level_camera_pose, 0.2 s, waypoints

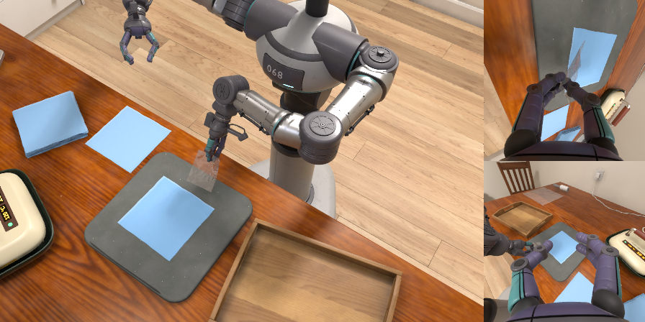R -221 697 742, 12 34 -93, -98 -13 -17, 26, tips 0 -19 96, 8 18 97, -8 18 97. L -84 910 638, -30 84 -44, -48 -54 -69, 0, tips 0 2 97, 8 -4 98, -8 -4 98. Camera 1011, -1 82 57, 100 1 0
R445674436512534407402487483026t500500500i500500500m500500500 L479727409470584456452446431000t500500500i500500500m500500500

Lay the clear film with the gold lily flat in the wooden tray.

L482726406471584454455445429000t500496499i500504498m500504498
